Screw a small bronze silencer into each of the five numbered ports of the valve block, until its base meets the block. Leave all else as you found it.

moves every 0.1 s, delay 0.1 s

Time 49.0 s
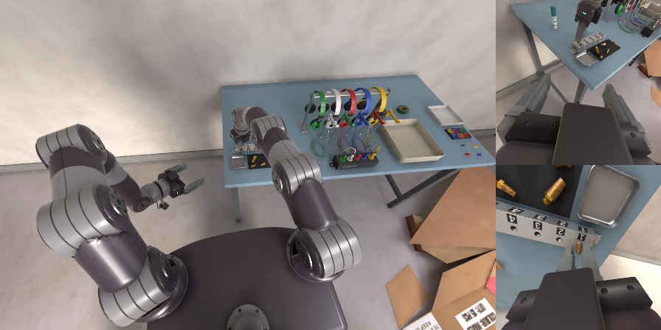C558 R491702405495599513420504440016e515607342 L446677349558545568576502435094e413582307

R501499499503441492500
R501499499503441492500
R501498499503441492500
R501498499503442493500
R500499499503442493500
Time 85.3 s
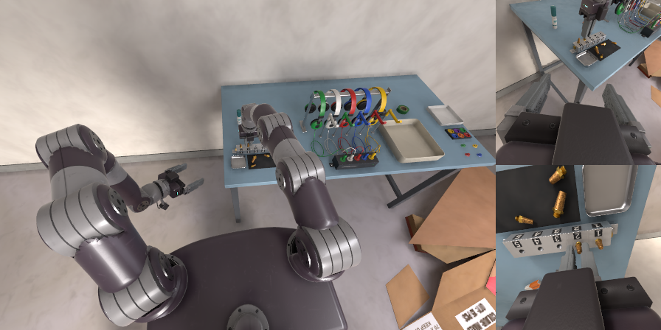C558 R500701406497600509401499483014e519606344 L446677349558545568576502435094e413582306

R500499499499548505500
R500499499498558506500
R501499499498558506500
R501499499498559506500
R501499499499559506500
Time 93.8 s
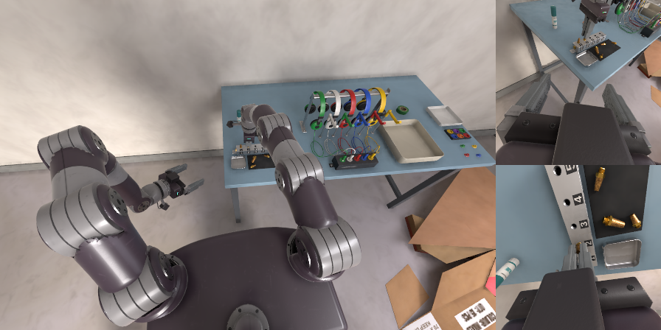C558 R500702406497600509483508402007e519607345 L446678349558545568576502435094e414582307

R501500499499558506500
R501500499499558506500
R501500499499551505510
R501500499500512501507
R501500499501469497500
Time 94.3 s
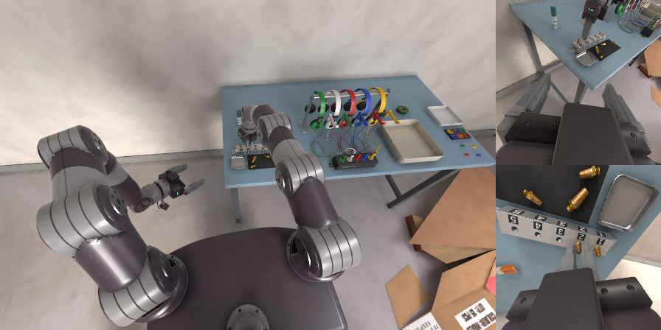C558 R500702406497600509417503444016e519607345 L446678349558545568576502435094e413582307

R501498499502446495500
R501498499502441494500
R500498499502441494500
R500499499502441494500
R501499499502441494500
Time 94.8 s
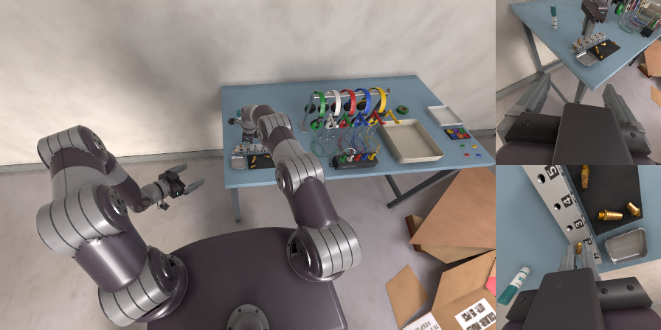C558 R500702406497600509506510401014e519607344 L446678349558545568576502435094e413582306

R501499499502442494500
R501499499501441494500
R500499499501442494500
R500499499502441494500
R501499499502441495500
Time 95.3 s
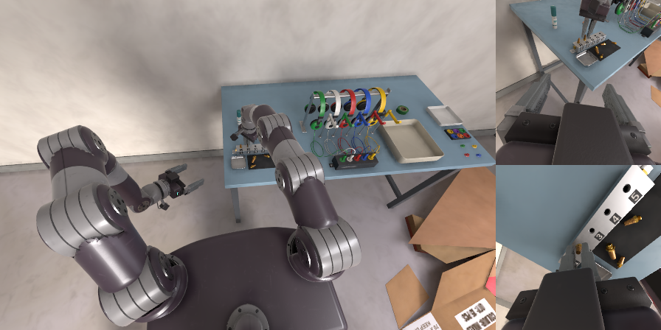C558 R500702406497600509590506458014e519607344 L446678349558545568576502435094e413582306

R501499499502441494500
R501499499502442494500
R500499499502441494500
R501498499501442494500
R501499499502442494500
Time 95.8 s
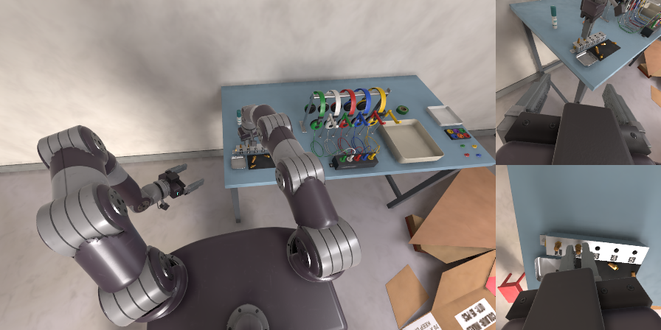C558 R500702406497600509586498550014e519607344 L446678349558545568576502435094e413582306

R501499499502442494500
R501499498502441494500
R500499499502441494500
R500499499502442494500
R501499499502442494500
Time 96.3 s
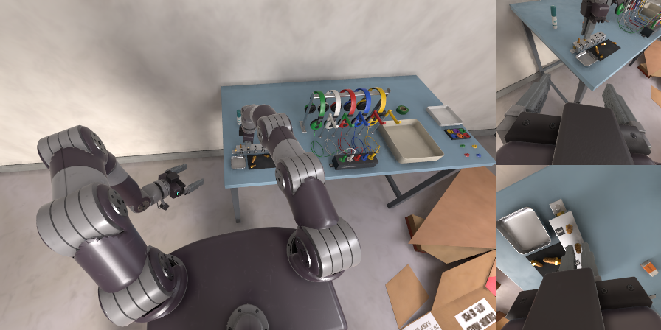C558 R500702406497600509487490599014e519607344 L446678349558545568576502435094e413582306

R501499499502441494500
R501499499502441494500
R501499498502442494500
R501499499502442494500
R500499499502442494500
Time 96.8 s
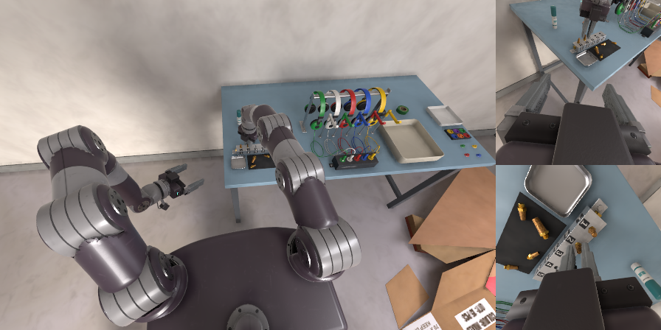C558 R500702406497600509411493546014e519607344 L446678349558545568576502435094e413582306

R500499499501445495500
R501499499501465497500
R501499499501486499500
hold
hold
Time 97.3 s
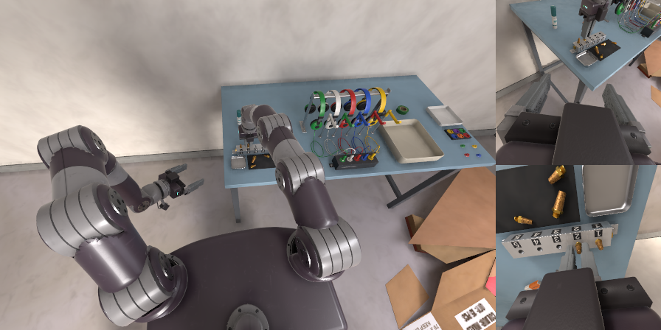C558 R500702406497600509401499483014e519607344 L446678349558545568576502435094e413582306

R501499498499524503486
R501499499498548505500
R501499499498558506500
R501499499498559506500
R501499499498559506500
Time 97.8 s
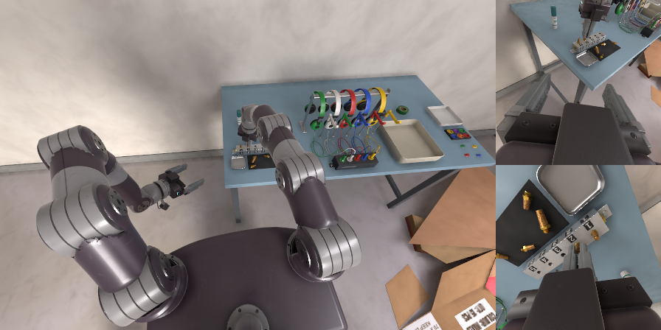C558 R500702406497600509417492556007e519607344 L446678349558545568576502435094e414582306

R501499499498559506500
R501499499499558506500
R501499499499558506500
R501499499499559506500
R501499499498559506500
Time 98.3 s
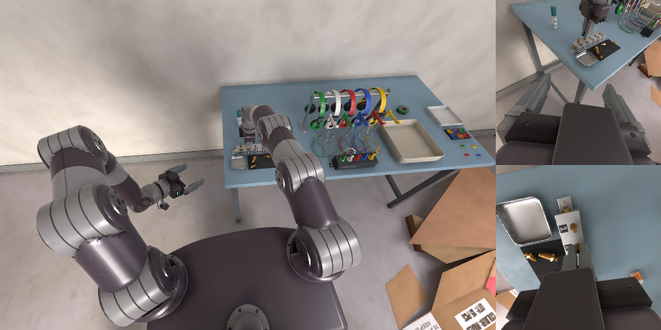C558 R500702406497600509499491600007e519607344 L446678349558545568576502435094e414582306

R501499499498559506500
R501499499499559506500
R501499499499559506500
R501499499498558506500
R501500499498558506500
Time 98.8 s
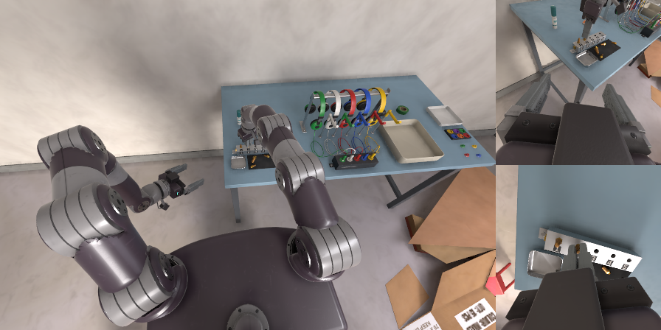C558 R500702406497600509588498548007e519607344 L446678349558545568576502435094e414582306

R501500499499558506500
R501500499499559506500
R501500499498559507500
R501500499498559507500
R501500499499559507500
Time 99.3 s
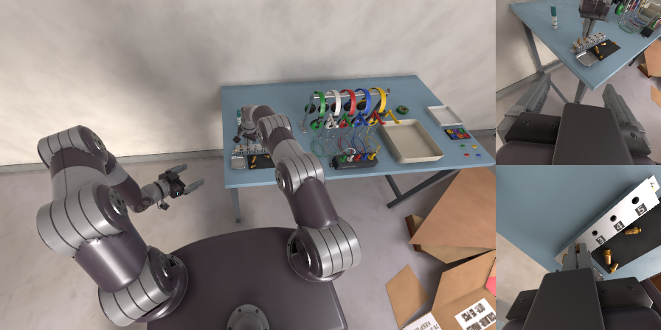C558 R500702406498600509578507438007e519608344 L446678349558545568576502435094e414582307

R501500499499559506500
R501500499499559506500
R501500499499559506500
R501500499499559507500
R501500499499558507500
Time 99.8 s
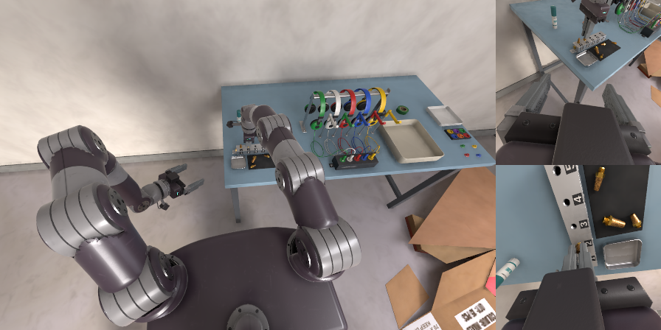C558 R500702406497600509483508402007e519607344 L446678349558545568576502435094e414582307

R501500499498558506500
R501500499498559505500
R501500499499551505510
R501500499500512501507
R501499499501468497500
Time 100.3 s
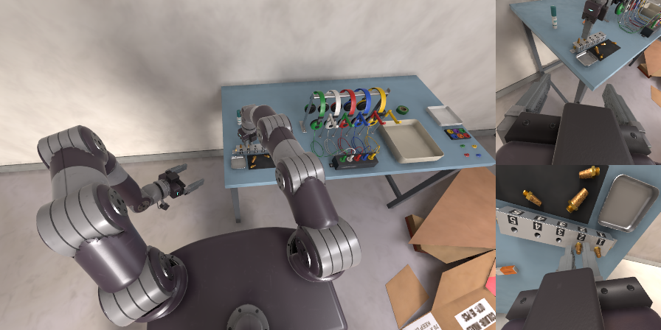C558 R500703406497600509417503444015e519608344 L446678349558545568576502435094e413582307

R501498499502445495500
R501498499502441494500
R500499499502441494500
R500499499502441494500
R501499499502441494500
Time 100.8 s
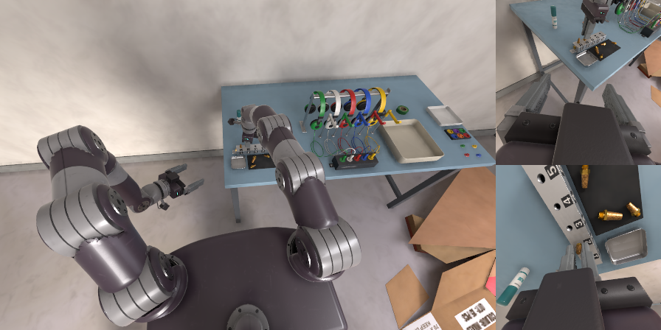C558 R500702406497600509506509401014e519607344 L446678349558545568576502435094e413582306

R501499499502442495500
R501499499501441495500
R501499499502442494500
R501499499502442494500
R500499499502442494500
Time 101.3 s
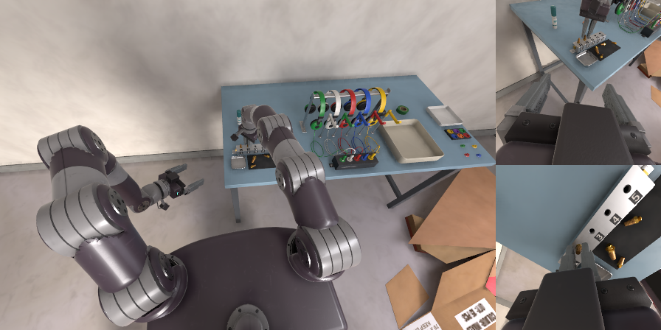C558 R500702406497600510585507448014e519607344 L446678349558545568576502435094e413582306

R500499499502441494500
R500499498502441494500
R501499498502442494500
R501499499502442494500
R501499499502441494500
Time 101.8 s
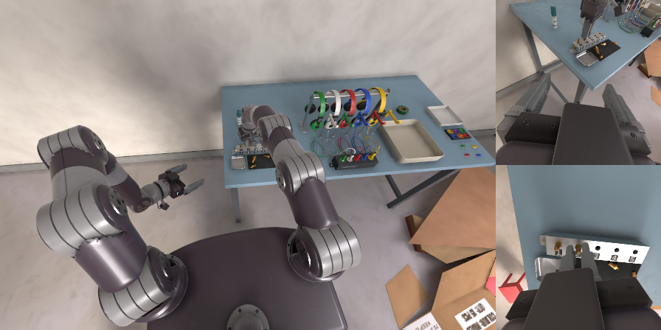C558 R500702406497599510581497558014e519607344 L446678349558545568576502435094e413582306

R501499499502441494500
R501499499502441494500
R501499499502441494500
R501499499502442494500
R501499499502441494500
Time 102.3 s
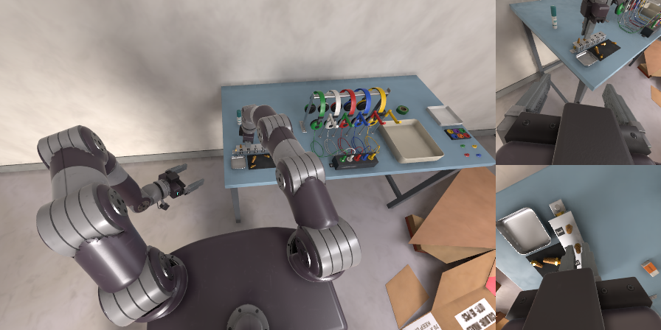C558 R500702406497600509487490599014e520607344 L446678349558545568576502435094e413582306

R500499499502441494500
R500499498502442494500
R501499498502442494500
R501499499502441494500
R501499499502441494500
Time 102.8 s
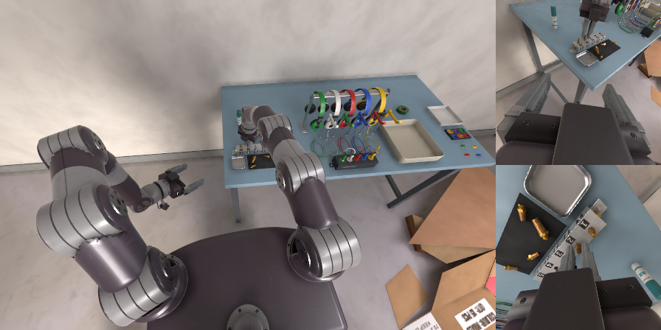C558 R500702406497600509411493545014e519608344 L446678349558545568576502435094e413582306

R500499499502445495500
R501499499501465497500
R501499499501487499500
hold
hold
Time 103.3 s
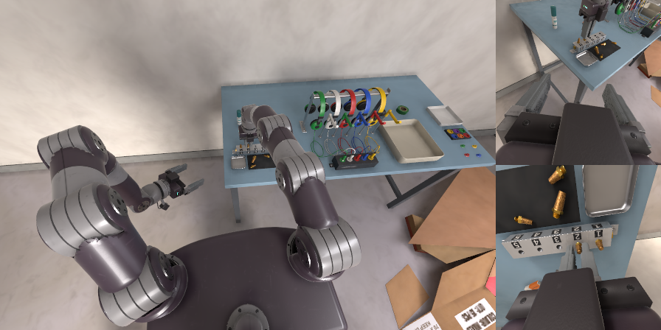C558 R500702406497600509401499483014e519608344 L446678349558545568576502435094e413582306

R501499499499524502486
R501499499498548505500
R501499499498558506500
R501499499499559506500
R501500499499559506500
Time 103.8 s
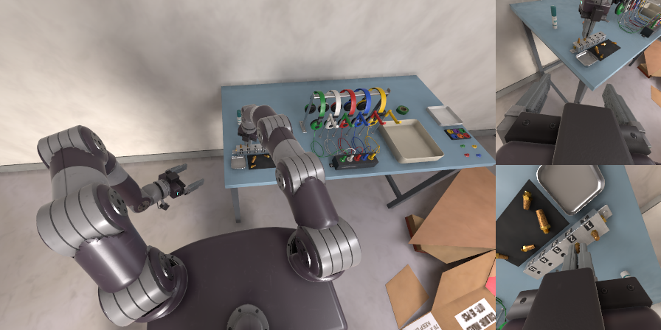C558 R500702406497600509412493546007e520608344 L446678349558545568576502435094e414582306

R501500499498559506500
R501500499498559506500
R501500499499558506500
R501500499499559506500
R501500499499559507500
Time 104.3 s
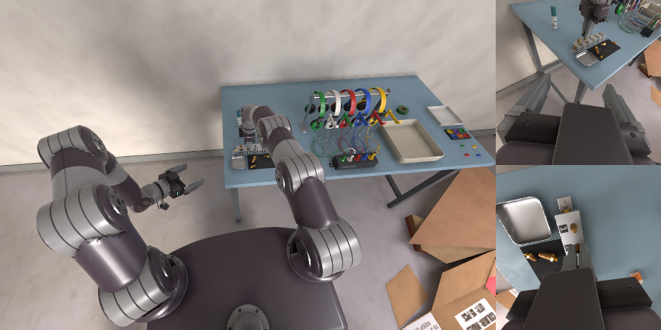C558 R500702406498600509499491600007e519608344 L446678349558545568576502435094e414582307

R501500499498559507500
R501500499498558506500
R501500499498558506500
R501500499499558506500
R501500499498559506500
